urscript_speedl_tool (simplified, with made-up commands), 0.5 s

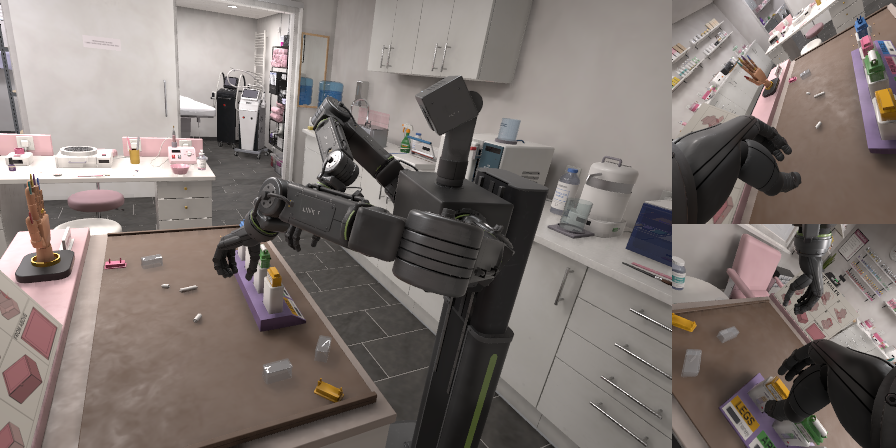R -34 387 865, 0 100 1, -77 0 -63, 35, tips 13 16 105, 18 63 105, 4 63 105, -11 64 103, -23 66 92. L -151 384 697, 0 100 0, 91 0 -42, 24, tips 12 -21 105, 18 -57 105, 3 -58 106, -10 -58 102, -23 -60 92. Base. Camera 1452, 4 35 93, 99 -10 0

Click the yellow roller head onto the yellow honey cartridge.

right: speedl(in_tool([0.179, 0.073, 0.124, 0.00, 0.00, -0.32]), a=5)
right: rq_move(145)
right: set_thumb([0.000, 0.000, 0.000])
right: set_index([0.000, 0.000, 0.000])
right: set_middle([0.000, 0.000, 0.000])
right: set_ring([0.000, 0.000, 0.000])
right: set_little([0.000, 0.000, 0.000])
left: speedl(in_tool([-0.001, 0.001, 0.000, 0.00, 0.00, 0.00]), a=5)
left: rq_move(178)
left: set_thumb([0.000, 0.000, 0.000])
left: set_index([0.000, 0.000, 0.000])
left: set_middle([0.000, 0.000, 0.000])
left: set_ring([0.000, 0.000, 0.000])
left: set_little([0.000, 0.000, 0.000])
set_base([0.000, 0.000, 0.000])
